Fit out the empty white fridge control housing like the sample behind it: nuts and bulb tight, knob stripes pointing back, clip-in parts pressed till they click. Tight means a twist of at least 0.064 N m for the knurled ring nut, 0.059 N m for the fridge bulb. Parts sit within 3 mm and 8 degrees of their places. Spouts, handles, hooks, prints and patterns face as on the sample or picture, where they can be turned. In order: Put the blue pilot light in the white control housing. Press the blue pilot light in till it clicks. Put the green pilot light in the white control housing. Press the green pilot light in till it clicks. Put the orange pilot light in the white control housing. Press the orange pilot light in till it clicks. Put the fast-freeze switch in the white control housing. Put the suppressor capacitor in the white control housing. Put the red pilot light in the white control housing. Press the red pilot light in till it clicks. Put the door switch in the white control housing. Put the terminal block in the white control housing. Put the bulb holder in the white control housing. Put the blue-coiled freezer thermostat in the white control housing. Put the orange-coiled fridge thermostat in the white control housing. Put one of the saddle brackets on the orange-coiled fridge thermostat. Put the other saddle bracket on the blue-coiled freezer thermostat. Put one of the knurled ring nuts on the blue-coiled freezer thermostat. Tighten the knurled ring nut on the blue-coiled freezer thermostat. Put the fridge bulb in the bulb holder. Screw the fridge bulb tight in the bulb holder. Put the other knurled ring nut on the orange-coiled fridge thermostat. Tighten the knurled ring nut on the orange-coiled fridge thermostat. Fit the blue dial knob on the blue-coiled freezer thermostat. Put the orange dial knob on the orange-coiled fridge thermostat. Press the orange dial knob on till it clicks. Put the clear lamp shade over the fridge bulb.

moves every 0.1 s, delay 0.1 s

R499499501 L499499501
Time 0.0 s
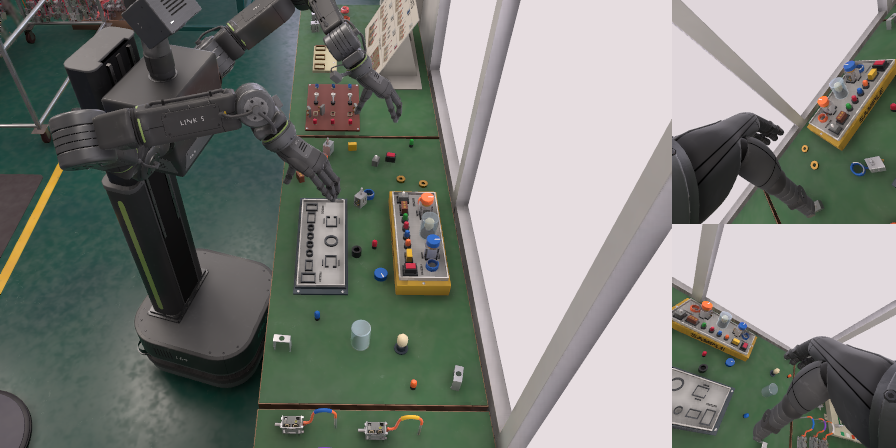C547 R490688452500600500596500473081t513490603i518589604m503590605r489590602l476588586e395651439 L527712543500600500404500527080t513510603i518411604m503410605r489410602l476412586e477666621

R499497501 L499497501
R499490501e502491500 L499490501e501491499
R499480501e502481500 L499481500e501482499
R499472501e501474500 L499472500e501474499
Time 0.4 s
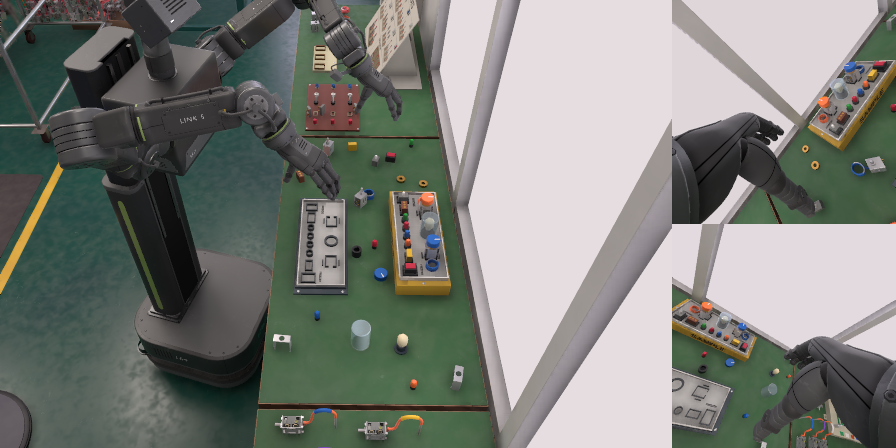C547 R490686452500600500596500473081t513490603i518589604m503590605r489590602l476588586e395650439 L527710543500600500404500527080t513510603i518411604m503410605r489410602l476412586e477666621

R498470501e502472501 L498470501e500473499
R498471501e501473501 L499471501e500474499
R499477500e501475500 L499477501e501476499
R499486500e502483499 L499486500e502484499
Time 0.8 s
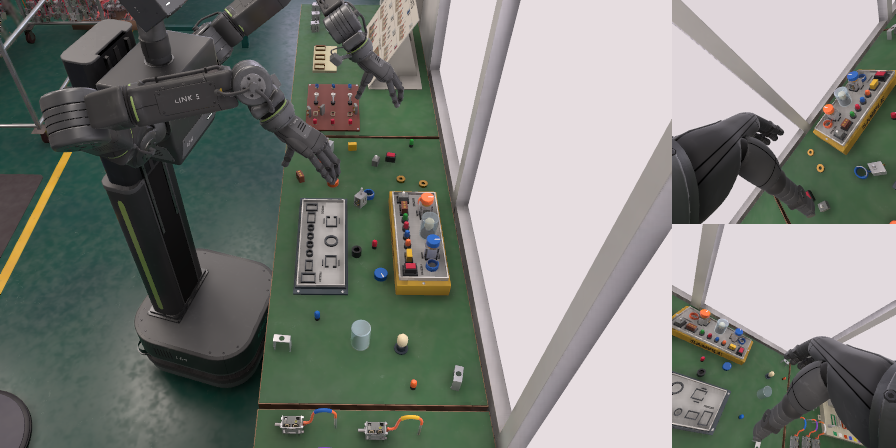C547 R490676452500600500596500473081t513490603i518589604m503590605r489590602l476588586e395641440 L527700543500600500404500527080t513510603i518411604m503410605r489410602l476412586e477656621

Le501492499
R499499501 L499499501
hold
hold
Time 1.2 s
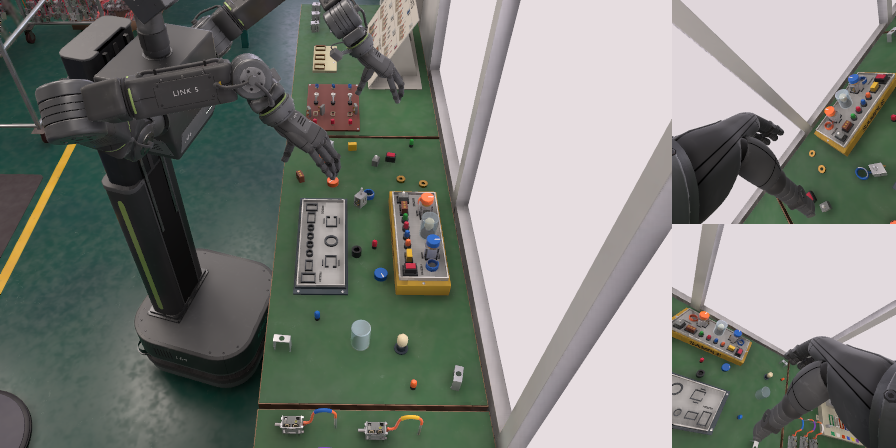C547 R490674452500600500596500473081t513490603i518589604m503590605r489590602l476588586e395637439 L527698543500600500404500527080t513510603i518411604m503410605r489410602l476412586e477652621

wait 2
Lr500504501
Li501500500m501500500r500524499l501513505
Li502500500r501551481l504539502
Lm502500500r502550460l506553481
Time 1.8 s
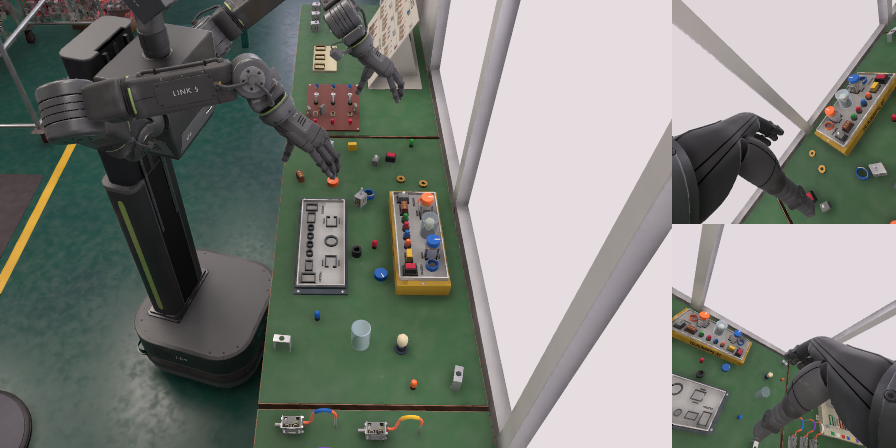C547 R490673452500600500596500473081t513490603i518589604m503590605r489590602l476588586e395637439 L527698543500600500404500527080t513510603i518411604m503410605r489417603l477415587e477652621

Lr503530456l504541462
Ll503517464
Ll501502482
Lr500500496
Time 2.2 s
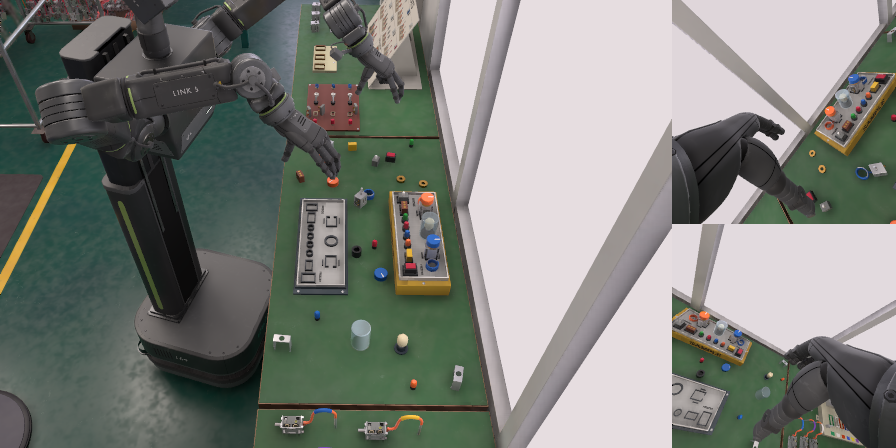C547 R490673452500600500596500473081t513490603i518589604m503590605r489590602l476588586e395637439 L527698544500600500404500527080t513510603i520411604m505410605r492466559l482468557e477652621

Ll501500498
Rr500496501 Lr500500499
Ri501500500m501500500r500476499l501487505
Ri502500500r501449481l504461502 Ll500500499
Rm502500500r502450459l506447481 Ll500500499
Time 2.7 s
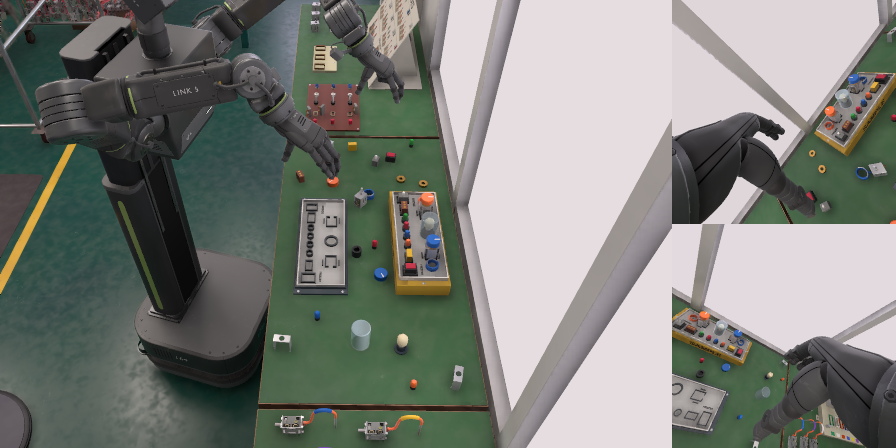C547 R490673452500600500596500473081t513490603i518589604m503590605r489583603l477585587e395637439 L527698543500600500404500527080t513511603i520411604m505410605r492466555l483468551e477652621

Rr503470456l505459462
Rl503483464
Rl501498482
Rr500501497
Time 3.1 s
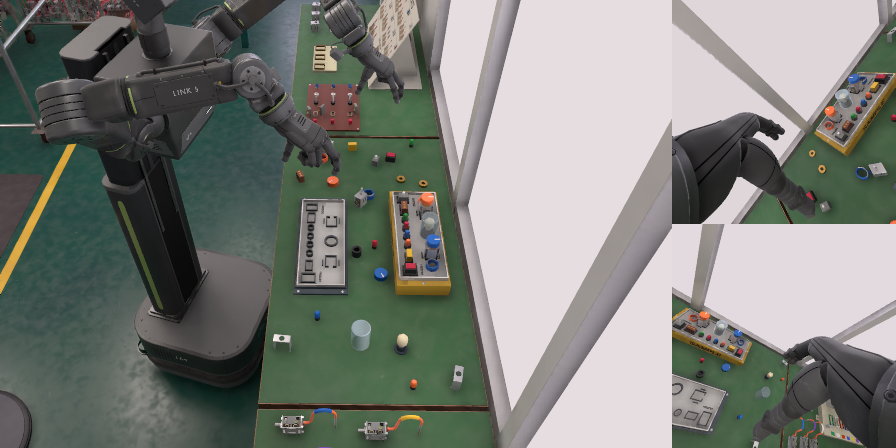C547 R490673452500600500596500473081t513490603i520589604m505590605r491534559l482532557e395637439 L527698543500600500404500527080t513511603i520411604m505410605r492466555l482468551e477652621

R499499500r500500498l501500498
R497498495500501499500r500500499
R494496486500503498500
R488494473500505496500l500500499e484504494
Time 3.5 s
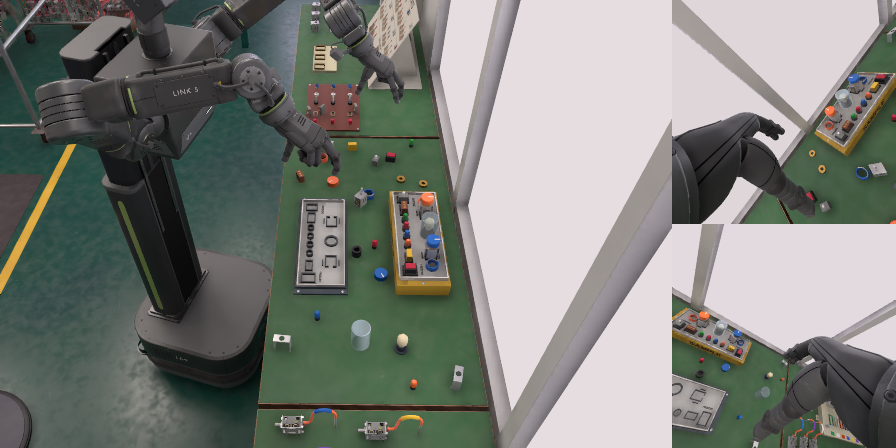C547 R490673452500600500596500472081t513489603i520589604m505590605r492534556l482532552e394637439 L527698544500600500404500527080t513511603i520411604m505410605r492466555l482468551e477652621

R482492459501507494500l500500499e476507491
R475492447501509493500e469512489
R469496438502510492500e464519486
R464502432503511491500e460527483
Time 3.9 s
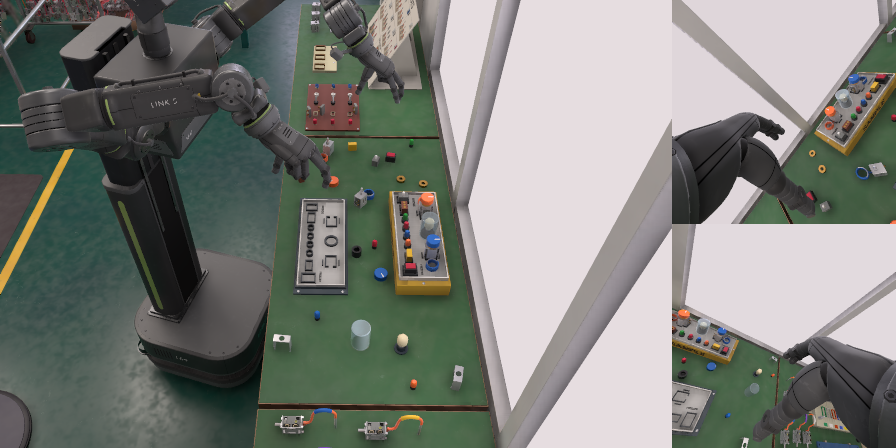C547 R485671439506600501593495465081t513489603i520589604m505590605r492534556l482532551e386640436 L527698544500600500404500527080t513511603i520411604m505410605r492466555l482468551e477652621

R461511430505511491500e459535481
R461522432507510491500e462544480
R466536439508507491500e467552480
R474548450509504492500e476558480
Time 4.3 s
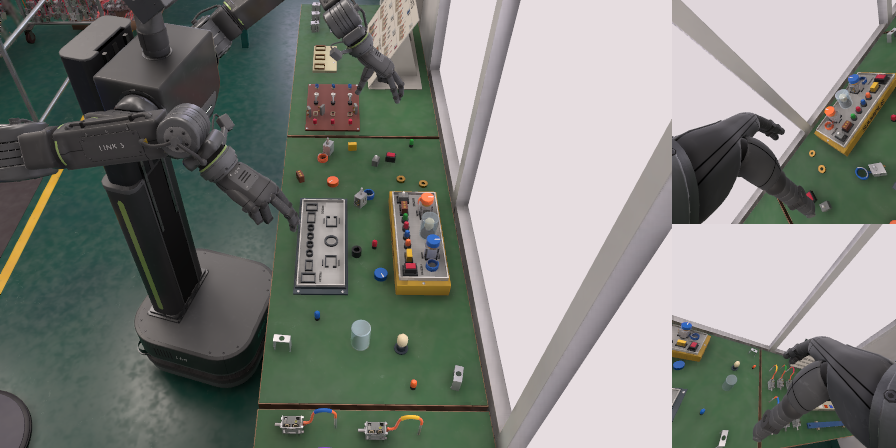C547 R473674414518598506587487453081t513489603i520589604m505590605r492534556l482532551e371652429 L527698543500600500404500527080t513511603i520411604m505410605r492466555l482468551e477652621

R486558465509500494500e487560481
R500564482508496496500e499558483
R511566499506491499500e509555485
R520564513504488501500e517549486
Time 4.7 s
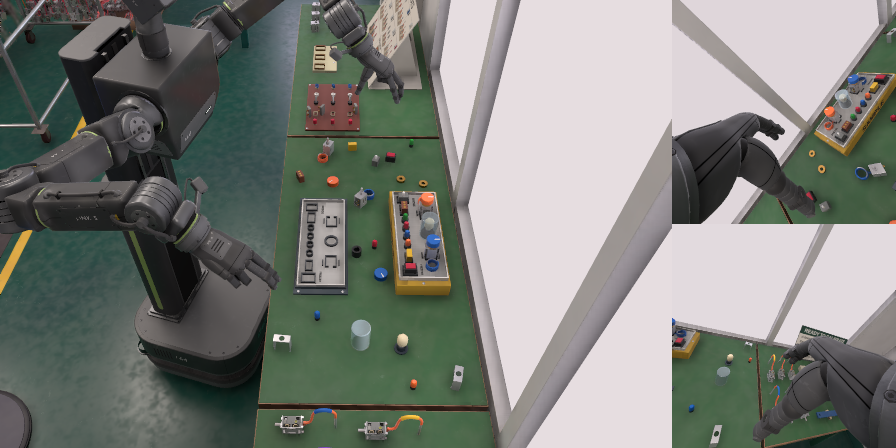C547 R467693400527595518585485450081t513489603i520589604m505590605r492534556l482532551e364673422 L527697543500600500404500527080t513511603i520411604m505410605r492466555l482468551e477652621

R525559524501485503500e524540488
R528552531499483504500e528532491
R529546536497482504500e531527492
R529538539495481504500e534517495 Le500498499
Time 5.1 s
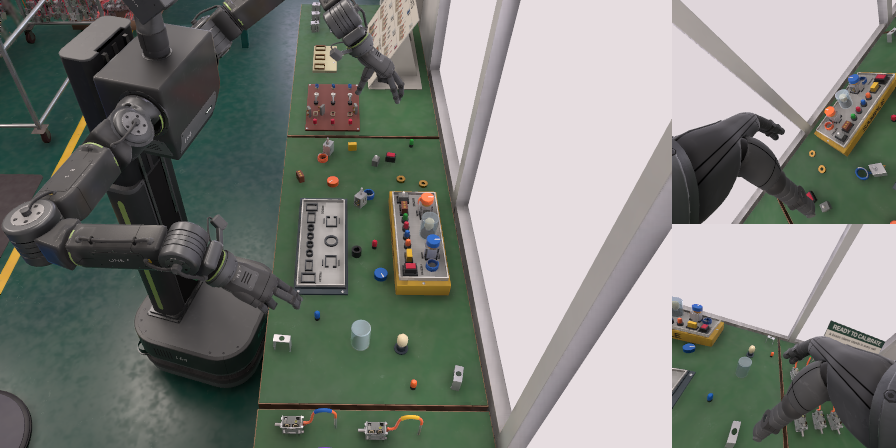C547 R475715406521595525593488465081t513489603i520589604m505590605r492534556l482532551e372688418 L527698543500600500404500527080t513511603i520411604m505410605r492466555l482468551e477652621

R529531540493480504500e535509496 Le499499499
R527524538490480504500e535502496
R524520535488481505500e534496498 Le500500498
R519515529488483504500e530492500 Le500500499
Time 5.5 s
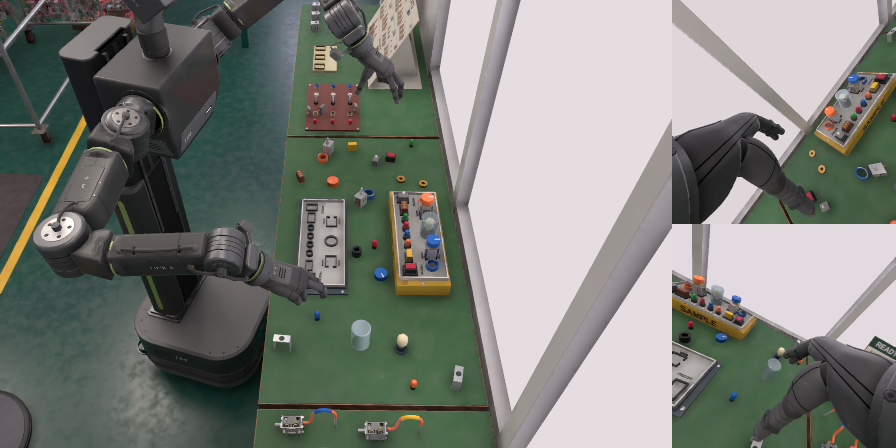C547 R485728419511597521599492489081t513489603i520589604m505590605r492534556l482532551e383692417 L527698543500600500404500527080t513511603i520411604m505410605r492466555l482468551e477651621

R514511524489485504500e526490500
R510507518490488503500e522489501 Le502504500
R507505514491490503500e518488502
R505503509492492502500e514492501 L499500501
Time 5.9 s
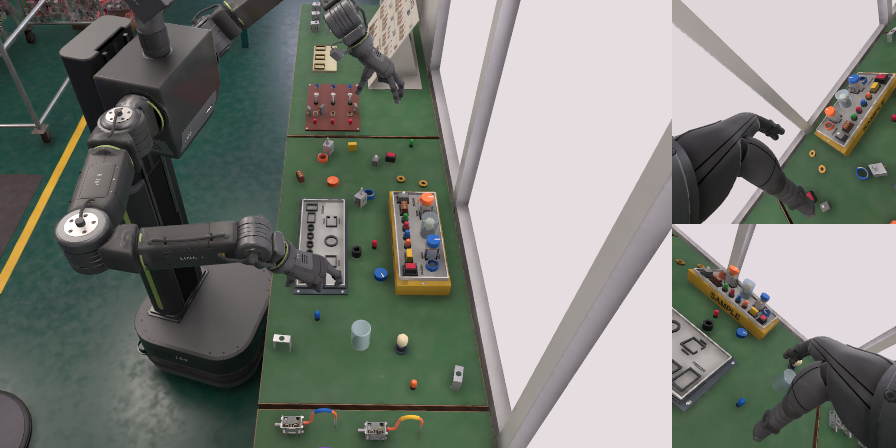C547 R491733428503600509600497509081t513489603i520589604m505590605r492534556l482532551e392689417 L527697543500600500404500527080t513511603i520411604m505410605r492466555l482468551e477651621

R504501506494494502500e511492502
R502501504496497501500
hold
hold
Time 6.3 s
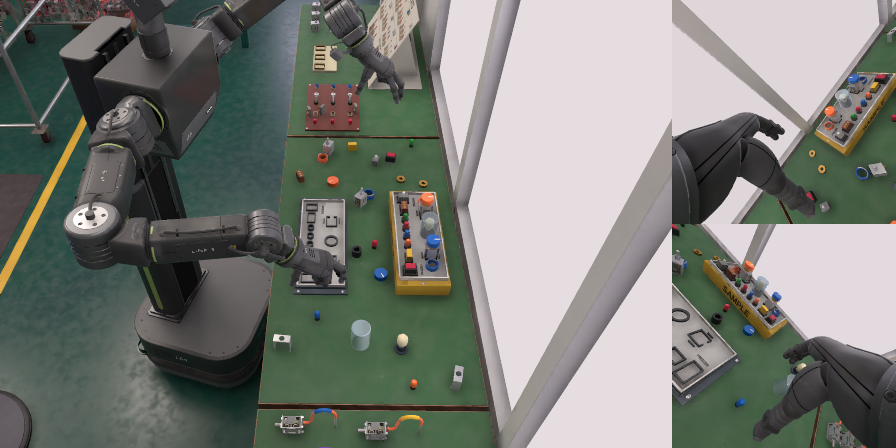C547 R493734430500600501599500517081t513489603i520589604m505590605r492534556l482532551e396686417 L527698543500600500404500527080t513511603i520411604m505410605r492466555l482468551e477652621

hold
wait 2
R498499501
R498498502
hold
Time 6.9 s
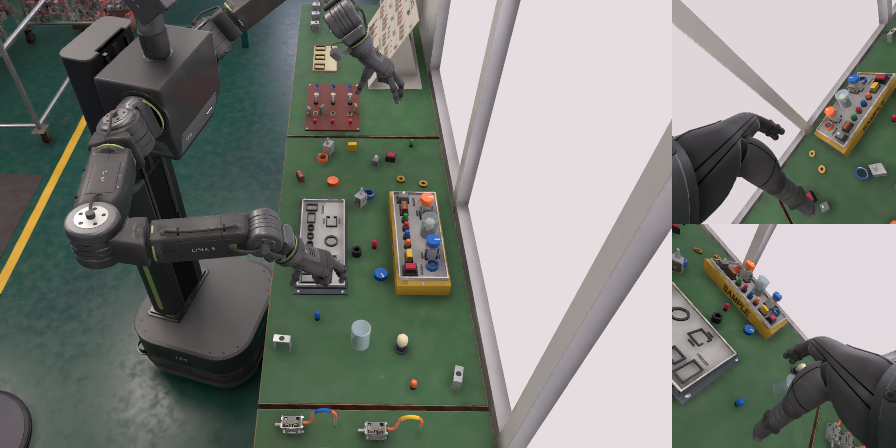C547 R493734430500600500599500517081t513489603i520589604m505590605r492534556l482532551e396686417 L527698543500600500404500527080t513511603i520411604m505410605r492466555l482468551e477652621

hold
hold
R499503501t500503501i500495501m500497500
R499506501t500508501i500489501m500492500
R499511501t500512501i500486501m500488500
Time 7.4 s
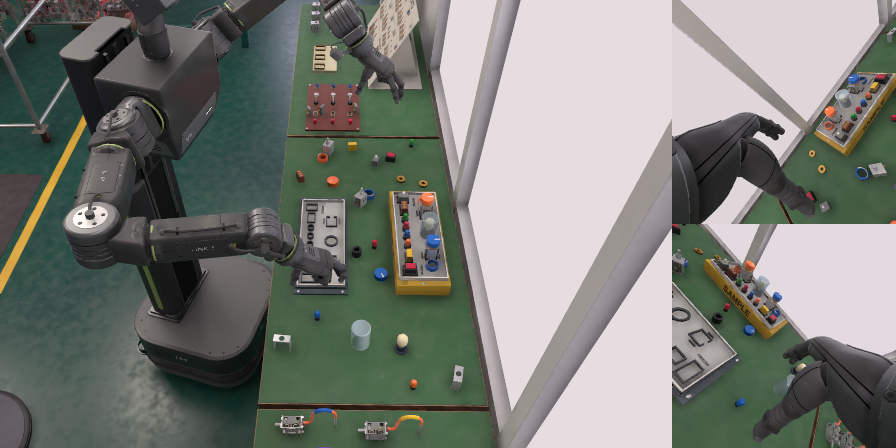C547 R493734430500600500599500517081t513490603i520588605m505589605r492534556l482532551e396686417 L527698543500600500404500527080t513511603i520411604m505410605r492466555l482468551e477652621

R499513501t500511500i500488500m500488500
R499516501t500511500i500489500m500488500
R499518501t500512500i500489500m500488500
R500521501t500514500i500489500m500488500
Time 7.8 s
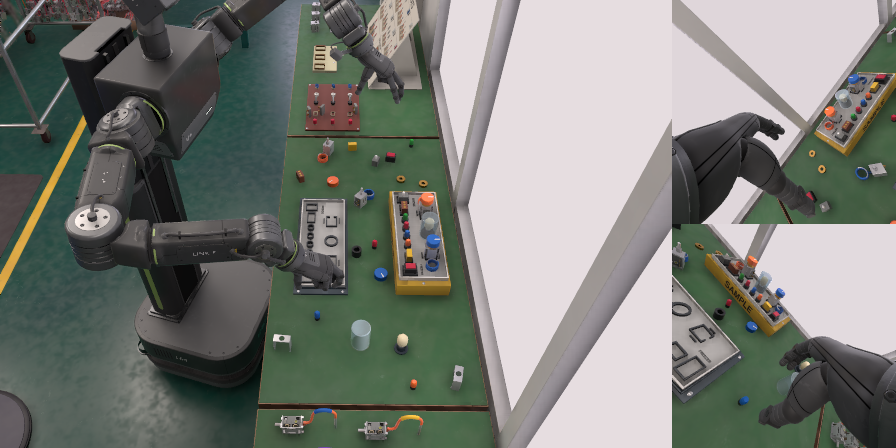C547 R493739430500600500599500517058t513503604i520572605m505575605r492534556l482532551e396688417 L527698543500600500404500527080t513511603i520411604m505410605r492466555l482468551e477652621

R500522501t500512500i500490500m500488500
R499522502t500509500i500494500m500495500
R499520502t500503500m500495500
R499518501500499500500t500503500
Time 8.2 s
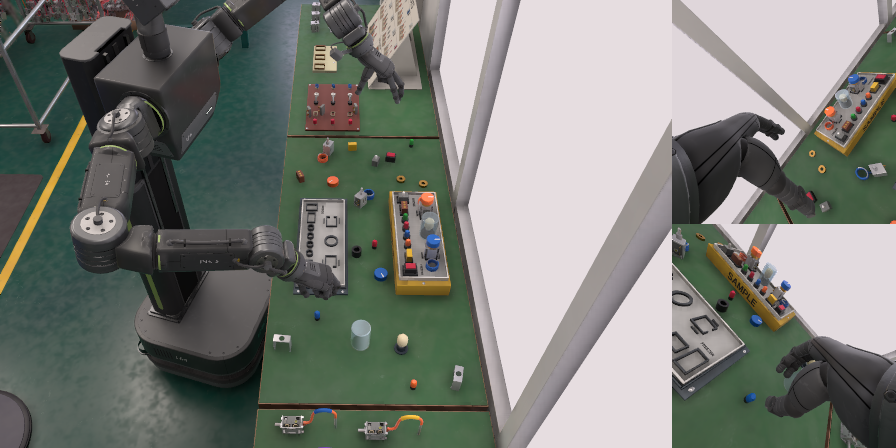C547 R493747430500600500599500517030t513517605i520560606m505561605r492534556l482532551e397690417 L527698543500600500404500527080t513511603i520411604m505410605r492466555l482468551e477652621

R499516501t500505499i500496499m500495499r500500499l500500499
R499514501t500501500i500499500m500499500r501500500
R499512501r501500500
R499510501i500502500r500500501
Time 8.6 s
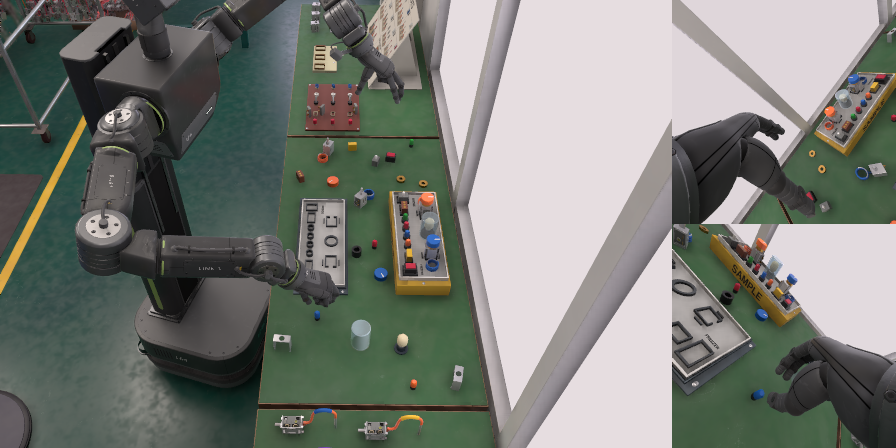C547 R493753430500600500598500518023t513521604i520557605m505558605r492534555l482532550e398691417 L527698543500600500404500527080t513511603i520411604m505410605r492466555l482468551e477652621

R499508501r499500500
hold
hold
R499500501
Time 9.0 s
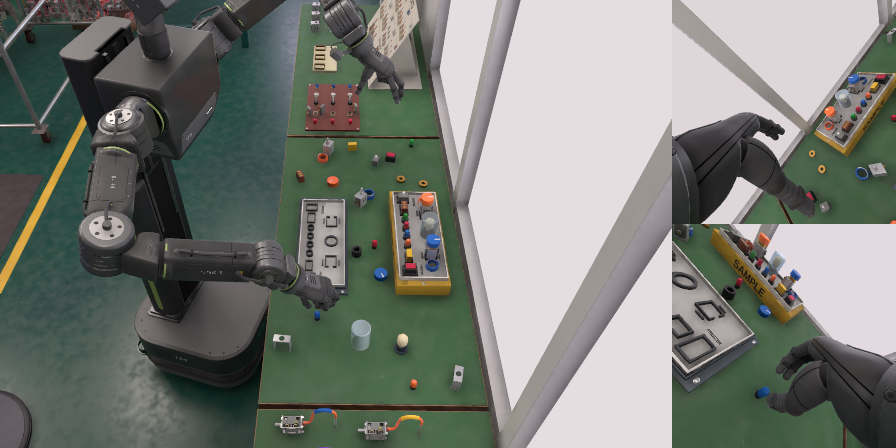C547 R493757430500600500598500518026t513520605i520559605m505559605r492534555l482532550e399692417 L527698543500600500404500527080t513511603i520411604m505410605r492466555l482468551e477652621

hold
hold
R499505501
R499512501499501500500
R499517501e506502501
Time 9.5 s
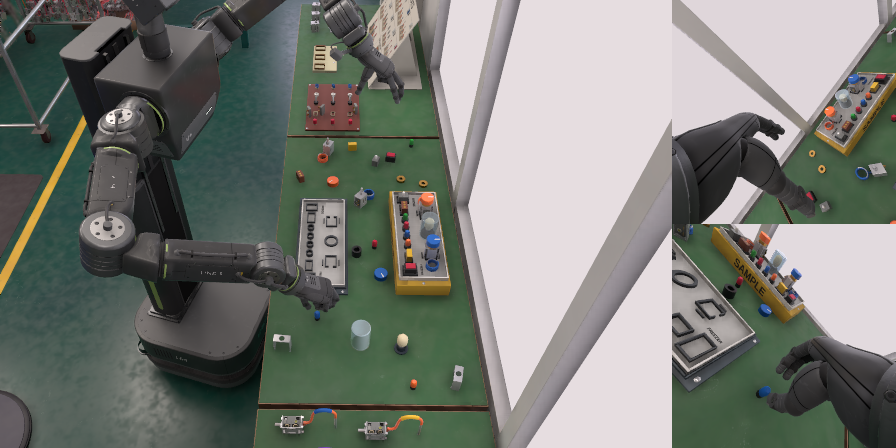C547 R493758430500600500598500518026t513520605i520559605m505559605r491534555l482532550e399692417 L527698543500600500404500527080t513511603i520411604m505410605r492466555l482468551e477652621

R499518501e506501501
R499516501
R499511501
R499505501
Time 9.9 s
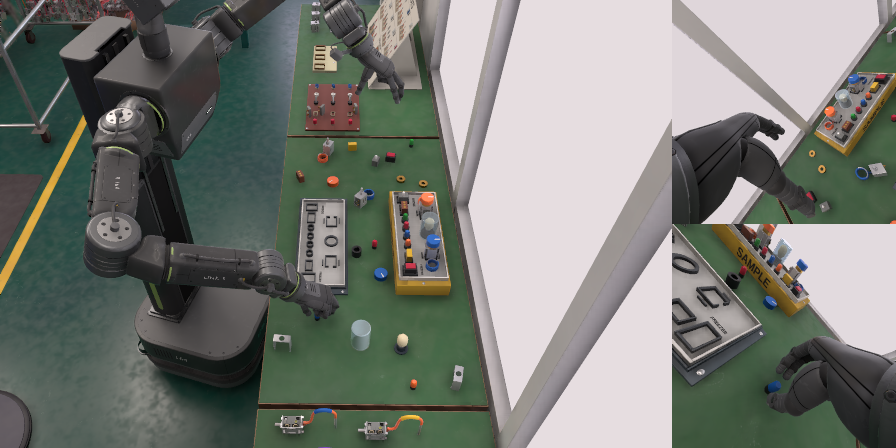C547 R493764430500600500599500517026t513520605i520559605m505559605r491534555l482532550e401693418 L527698543500600500404500527080t513511603i520411604m505410605r492466555l482468551e477652621

R499502501
R499500501
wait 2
Rt500505500i500496500m500495500
hold
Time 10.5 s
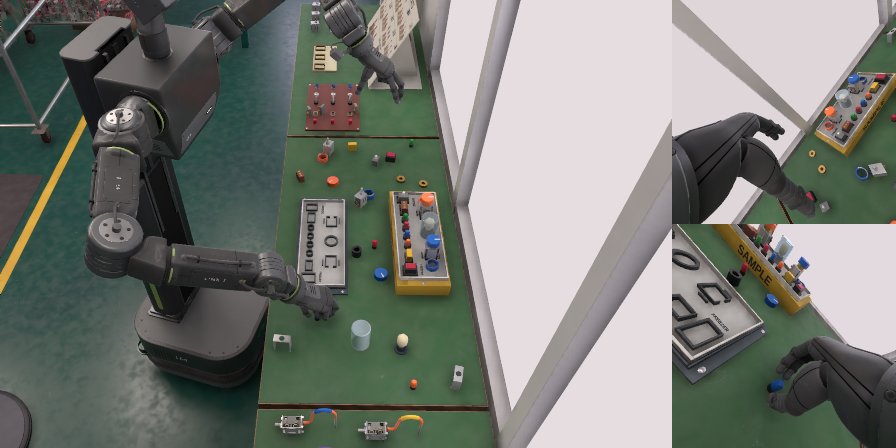C547 R493765430500600499599500517026t513520605i520559605m505559605r491534555l482532550e401694418 L527698543500600500404500527080t513511603i520411604m505410605r492466555l482468551e477652621

Rt500505500i500496500m500495500
Rt500505500i500496500m500495500
Rt500504500i500496500m500495500
Rt500505500i500496500m500495500
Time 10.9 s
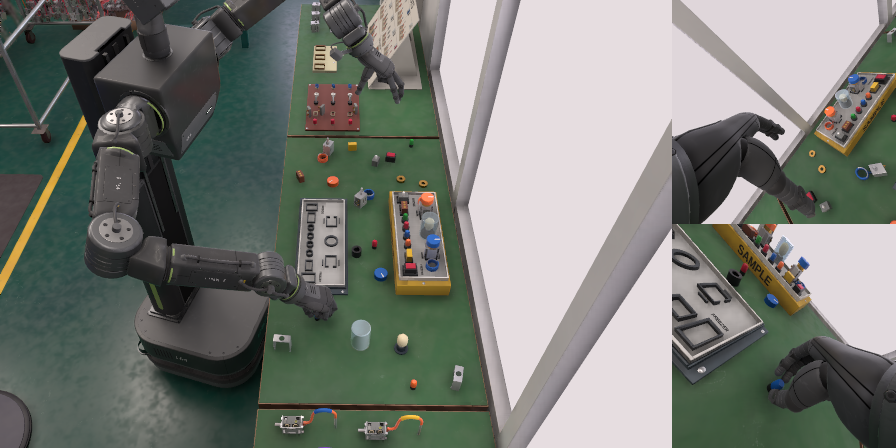C547 R493765430500600499599500517015t513525605i520554605m505553605r491534555l482532550e401694418 L527698543500600500404500527080t513511603i520411604m505410605r492466555l482468551e477652621

Rt500505500i500495500m500494500
Rt500505500i500495500m500494500
Rt500500499i500495500m500500499
Rt500503499i500499500m500497499
